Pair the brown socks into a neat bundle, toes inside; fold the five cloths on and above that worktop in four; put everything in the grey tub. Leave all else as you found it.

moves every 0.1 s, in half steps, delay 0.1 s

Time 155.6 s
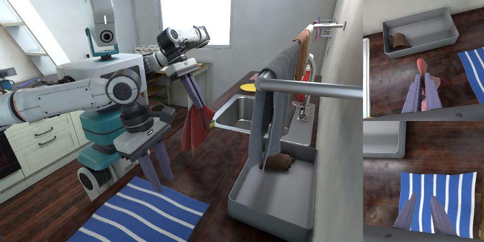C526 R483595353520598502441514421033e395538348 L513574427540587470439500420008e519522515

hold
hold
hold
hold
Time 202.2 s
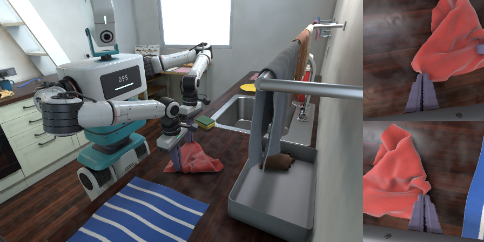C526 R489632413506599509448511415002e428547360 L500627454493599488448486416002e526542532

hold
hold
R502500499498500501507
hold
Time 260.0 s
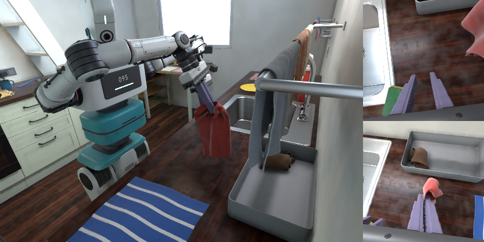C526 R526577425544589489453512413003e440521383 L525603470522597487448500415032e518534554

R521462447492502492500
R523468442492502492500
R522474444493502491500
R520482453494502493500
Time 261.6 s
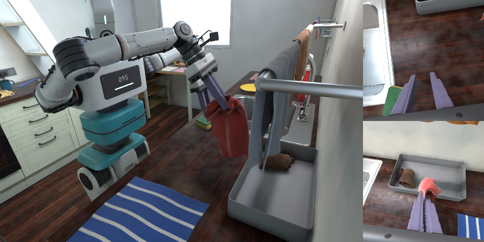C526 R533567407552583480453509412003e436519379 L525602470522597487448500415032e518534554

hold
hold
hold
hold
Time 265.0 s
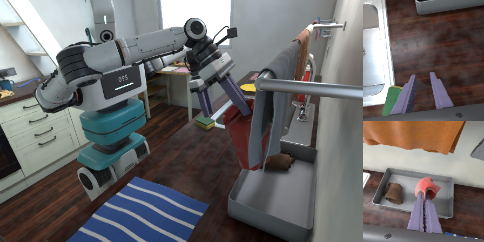C526 R544564386555580476452507412003e438523378 L525602470522597487448500415032e518534554

R532508466
R525520477499500498500
R519532485
R514546490502498499500
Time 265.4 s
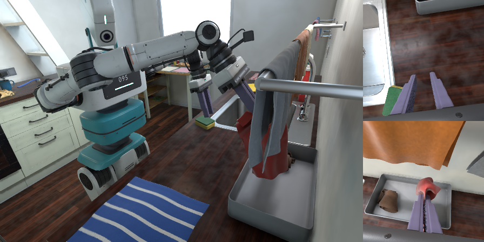C526 R552566377555580476452507412003e442527381 L525602470522597487448500415032e518534554

R511552493
R505550495
R502540499502500499500
R500528500
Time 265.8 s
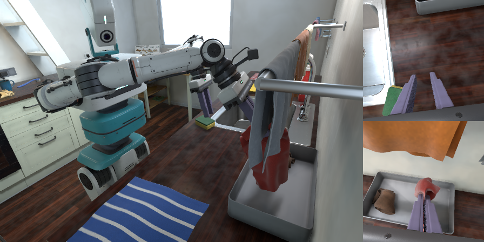C526 R555577375556580478453508412003e443533380 L525603470522597487448500415032e518534554

R501520502502498499500
R503524503
R506528507502498499500
R510528512502498499500
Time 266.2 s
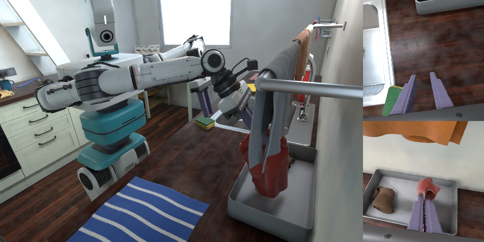C526 R555582376556580479454509412003e443535378 L525602470522597487448500415032e518534554

R512528515504498499500
R517528518503498497500
R520526519503496497500
R520528519
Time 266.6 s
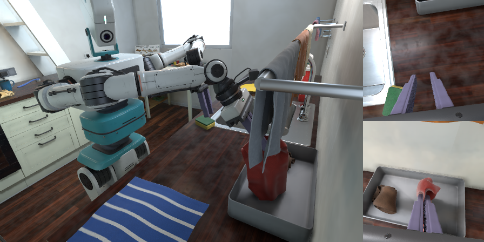C526 R558589379557580481455512411003e445539379 L525602470522597487448500415032e518534554

R520526519503498497500
R520528519503498497500
R519528517503496497500
R519528517503496497500
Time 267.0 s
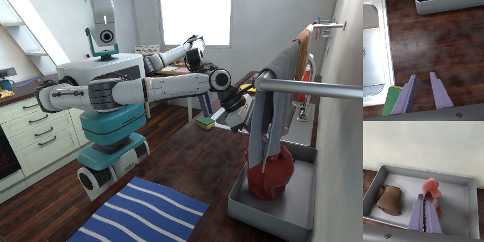C526 R562595383559579484457514411003e448543383 L525602470522597487448500415032e518534554

R517528518503498497500
R519528517503498497500
R519528517503496497500
R519528517
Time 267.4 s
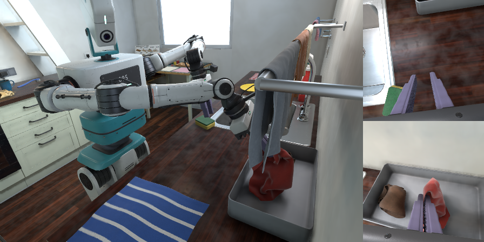C526 R566602387560579488459517410003e451548386 L525602470522597487448500415032e518534554

R517528518502498499500
R519528516501498498500
R519528516501498498500
R518526514
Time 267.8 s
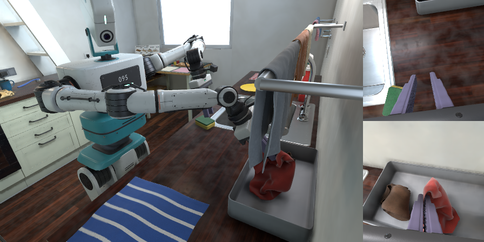C526 R570608391561578490461519410003e454553392 L525602470522597487448500415032e518534554

R516524512502498499500
R511520511
R508514508
R505506503
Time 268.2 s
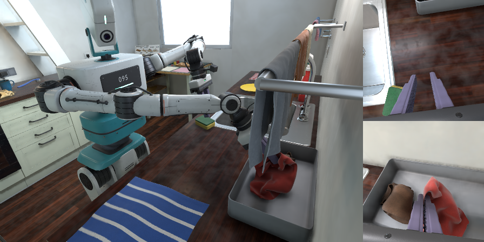C526 R574614394562578492462520410003e457557399 L525603470522597487448500415032e518534554

hold
R500500500502500499500
hold
hold
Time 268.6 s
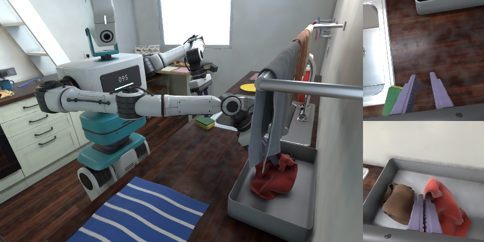C526 R574614394562578492462520410003e457557400 L525602470522597487448500415032e518534554

hold
R497488497
R492476492499500502500
R484464488499502504500
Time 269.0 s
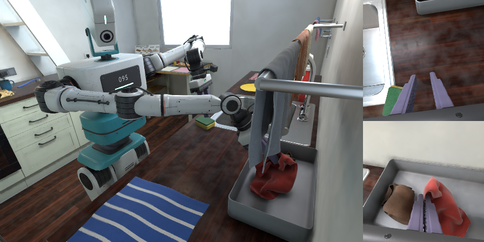C526 R574613394562578492462521410003e457557399 L525603470522597487448500415032e518534554

R481456484500502506500
R478450479500502508500
R473448476500504508500
R470450473500502508500
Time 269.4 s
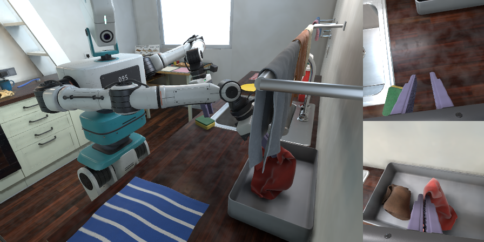C526 R570603390558581490459518411003e456551396 L525603470522597487448500415032e518534554

R469452469500502508500
R468454465500502508500
R467458462500502508500
R467458462500502508500
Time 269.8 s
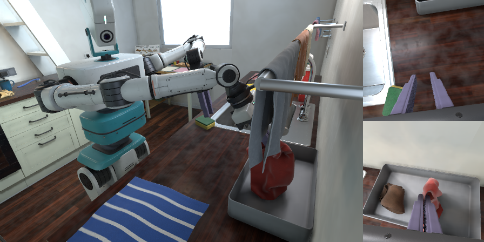C526 R563592382553584489457515411003e453544390 L525603470522597487448500415032e518534554

R467458463500502508500
R470460465500502506500
R475464470502502506500
R481472476
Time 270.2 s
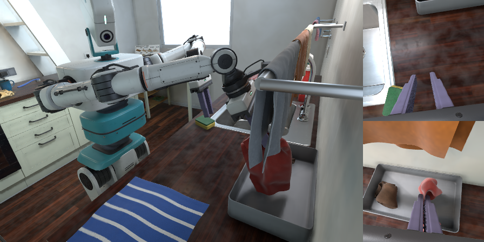C526 R556584375548587488455513412003e450538387 L525603470522597487448500415032e518534554

R486480481499502504500
R492488488
hold
hold
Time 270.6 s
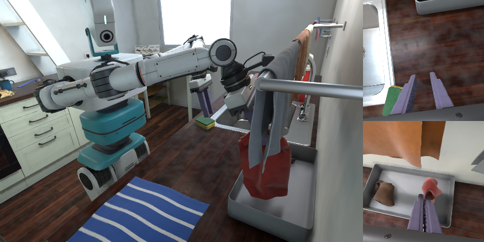C526 R553579371546588488453512412003e450536388 L525602470522597487448500415032e518534554

hold
hold
hold
hold
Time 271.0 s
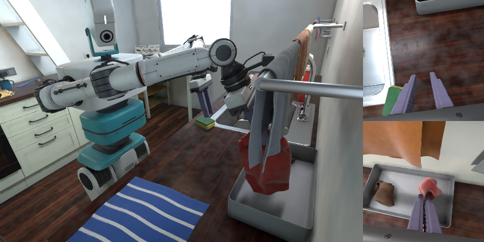C526 R553579371546588488453512412003e450536388 L525602470522597487448500415032e518534554

hold
hold
hold
hold
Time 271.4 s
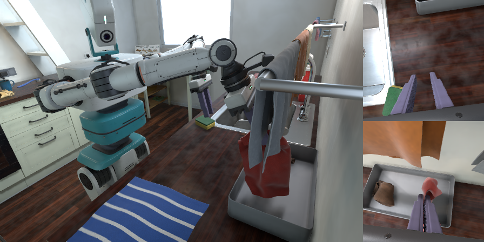C526 R553579371546588488453512412003e450536388 L525602470522597487448500415032e518534554

hold
hold
hold
hold
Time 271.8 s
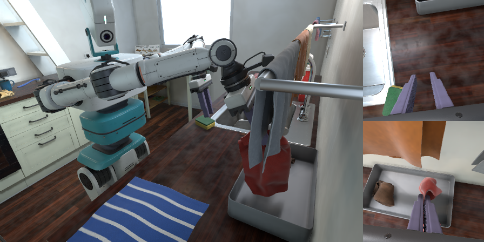C526 R553579371546588488453512412003e450536388 L525602470522597487448500415032e518534554

hold
hold
hold
hold
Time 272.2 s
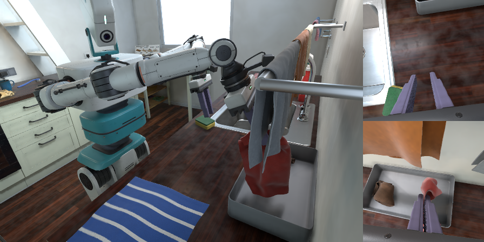C526 R553579371546588488453512412003e450536388 L525602470522597487448500415032e518534554

hold
hold
hold
hold
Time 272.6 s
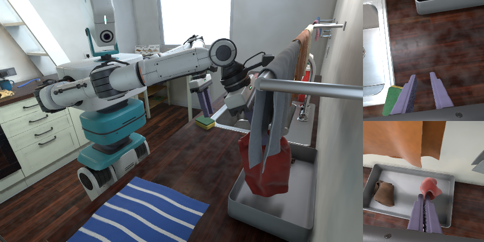C526 R553579371546588488453512412003e450536388 L525602470522597487448500415032e518534554

hold
hold
R495500491
R492500479
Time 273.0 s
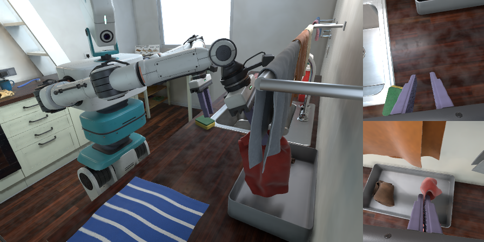C526 R553579371546588488453512412003e450536388 L525603470522597487448500415032e518534554

R488502470501500502500
R487504468499502504500
R489506468499502504500
R490510472499502504500
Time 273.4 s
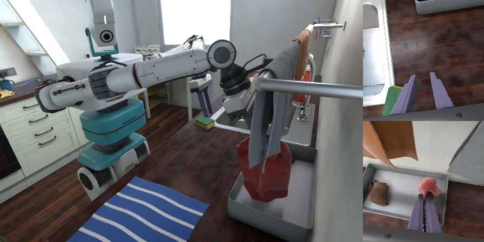C526 R551580364544589487453511413003e449536386 L525602470522597487448500415032e518534554

R491514475
R495520483499500502500
R499528488
R503532497
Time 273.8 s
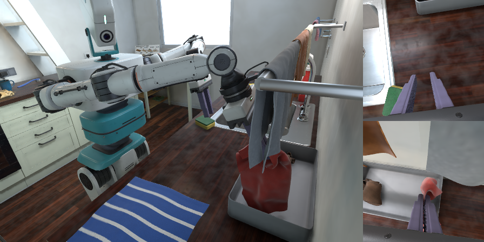C526 R549584359542590487452510413003e450538387 L525602470522597487448500415032e518534554

R510528508
R515520519501500498500
R521516530501500496500
R524514533
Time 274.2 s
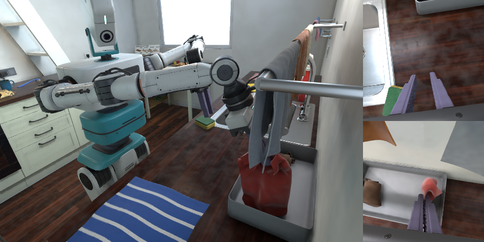C526 R552589362543590487452510413003e451541387 L525603470522597487448500415032e518534554

R524514535501498496500
R522514533501498496500
R520514528501498496500
R521514530500498494500
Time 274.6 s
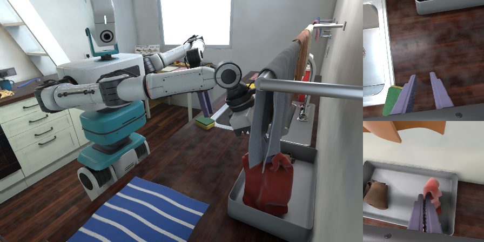C526 R557592369545588488453512412003e452543390 L525602470522597487448500415032e518534554

R521514530500498494500
R520516528503498495500
R520516528502498493500
R521516530500498494500
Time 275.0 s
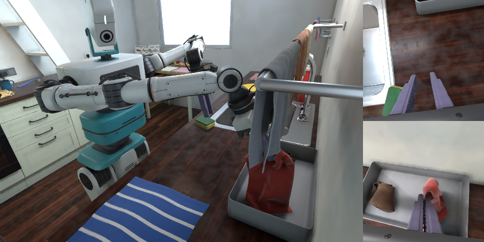C526 R561596376549586490455515412003e454545392 L525602470522597487448500415032e518534554

R520516528500498494500
R521516530500498494500
R522516527500496494500
R522516527500496494500
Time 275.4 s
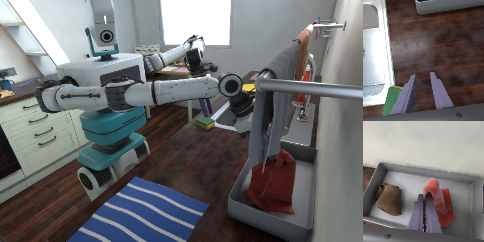C526 R566600382553584490457517411003e454547393 L525602470522597487448500415032e518534554

R521516530500498492500
R520516528500498492500
R520516526500498494500
R520518528500498494500
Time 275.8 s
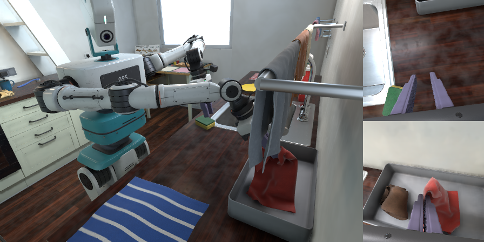C526 R570603388558581491460519410003e456550395 L525602470522597487448500415032e518534554

R520516526500498494500
R517514522500498494500
R513512517499498496500
R510508512499498496500
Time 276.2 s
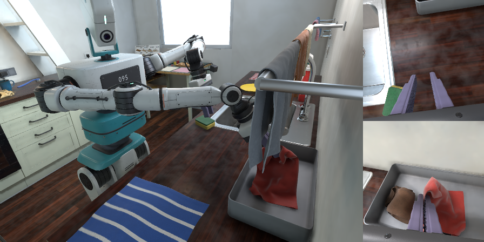C526 R574607394561579492462521410003e457553399 L525602470522597487448500415032e518534554

R507504509
hold
hold
hold
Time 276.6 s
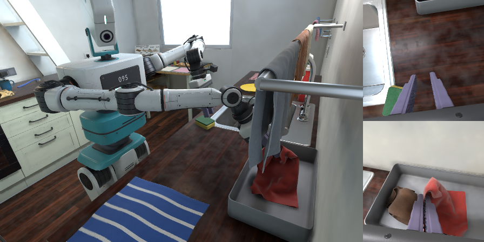C526 R575608395562578492463521410003e458554401 L525602470522597487448500415032e518534554

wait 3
R500506500
R501514502
R503520503
R503524503499500498500
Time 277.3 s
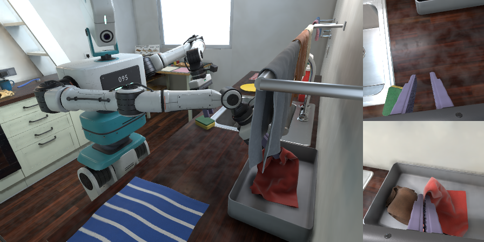C526 R575609395562578492463521410003e458555401 L525602470522597487448500415032e518534554

R501528502
R499526496498500499500
R497524488498500499500
R493522483498502499500
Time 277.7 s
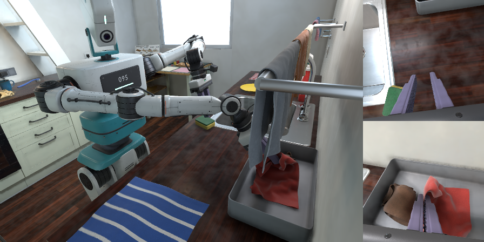C526 R575615395563577491463520409003e458558401 L525602470522597487448500415032e518534554

R488522480
R487522477
R487522477498500501500
R487522477496502501500
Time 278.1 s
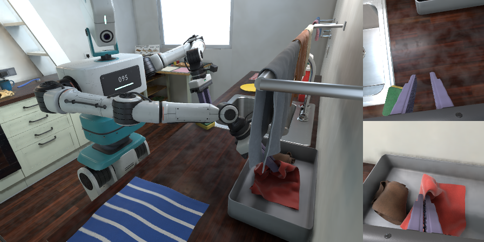C526 R573619391564576490462519410003e456560395 L525602470522597487448500415032e518534554

R488522480496504501500
R492524488497504503500
R498526494497504503500
R500524500496502501500
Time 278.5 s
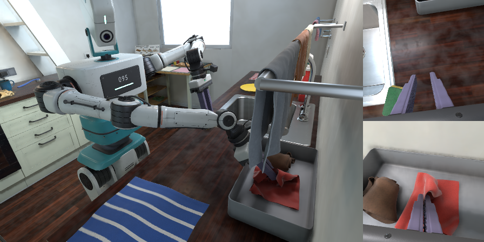C526 R571625386562577485459516410003e455561393 L525602470522597487448500415032e518534554

R501518502496502501500
R501516504
hold
hold
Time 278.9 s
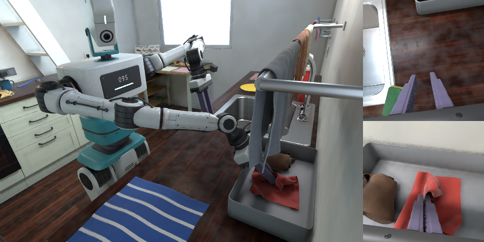C526 R571629387561577483458514410003e456564397 L525602470522597487448500415032e518534554

R500504500
hold
hold
R500504500500500500510
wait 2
R500504500501500502500
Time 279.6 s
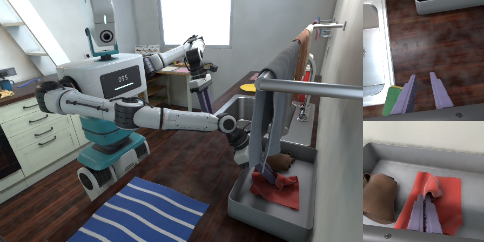C526 R571629387562577483458514410003e456564397 L525602470522597487448500415032e518534554

R499502498501500502507
hold
R496502495500500500507
R496502493
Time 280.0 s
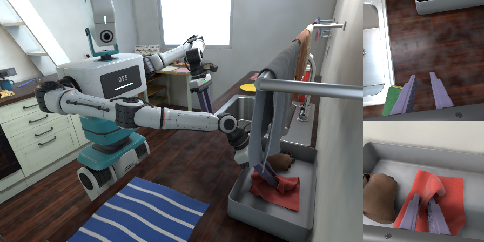C526 R571629387561577483458514410020e456564398 L525602470522597487448500415032e518534554

R495502491500502500507
R493502491
R493502489499502502507
R495502489497504503500
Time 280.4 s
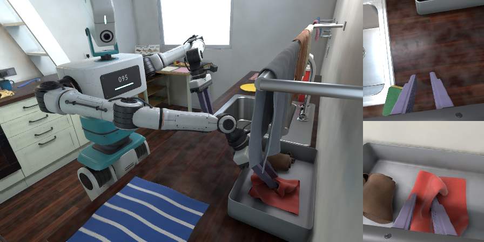C526 R570629386561577483457514411034e455563395 L525602470522597487448500415032e518534554

R495502491495506504507
R494502493495504504500
R494502493497504503508
R495502491497504503500
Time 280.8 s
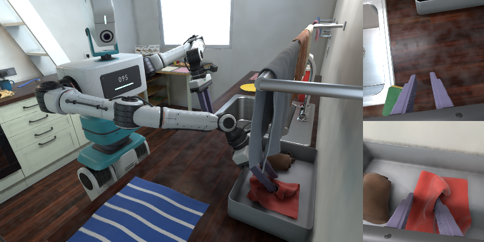C526 R569629384559578478455510411047e456563396 L525602470522597487448500415032e518534554

R496502493497502503507
R496502493499502502500
R495502491499502502507
R496500493498502501500
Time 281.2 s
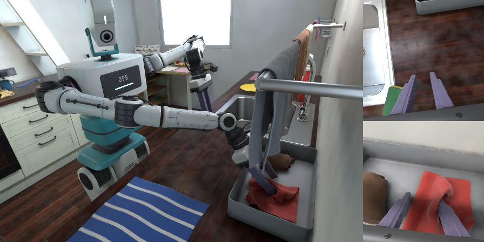C526 R568629382557578475452507412062e456563397 L525602470522597487448500415032e518534554

R496500495498502501500
R496500493
R496500493
R498500492500502500500
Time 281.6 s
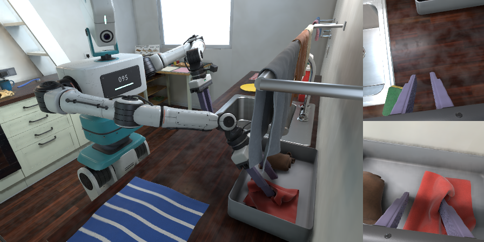C526 R567629381556578473451505413069e456562396 L525602470522597487448500415032e518534554

R499500496
hold
hold
R498490499
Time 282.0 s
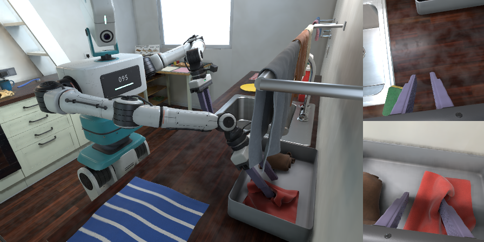C526 R567629380556578473451505413069e455562395 L525602470522597487448500415032e518534554

R496478499500498500500
R494462500502498499500
R492452502504498499500
R492448502
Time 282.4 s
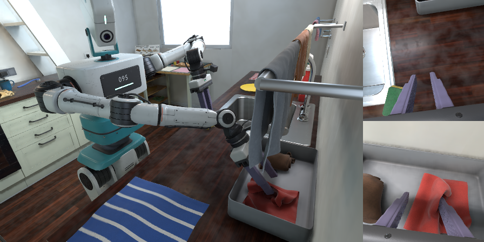C526 R566624380556578474451505413069e454559392 L525603470522597487448500415032e518534554

R488448503503498503500
R487450504504498505500
R482450503504500505500
R480450503504500505500e490462488
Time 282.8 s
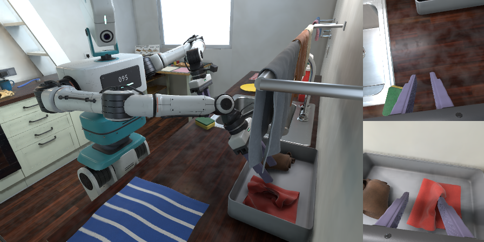C526 R564613380555580476453507412069e452551387 L525602470522597487448500415032e518534554

R480452503504500505500e492460492
R478454502504500507500e487466491
R476454503504500507500e487472489
R480464501504500505500
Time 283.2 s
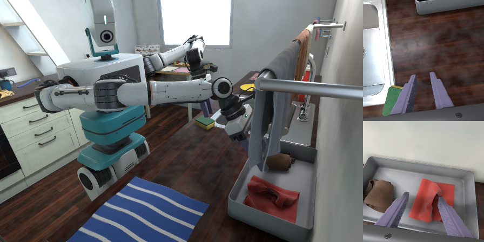C526 R560603381553582478452507413069e450543385 L525603470522597487448500415032e518534554

R485476500
R492488502
hold
hold
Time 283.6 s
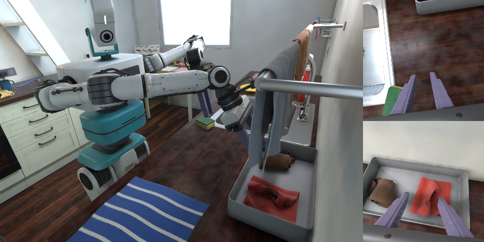C526 R556596381550584479452507413069e448540383 L525602470522597487448500415032e518534554

hold
R503510495500500500497
R506520490498502501491
R510534485496502499500
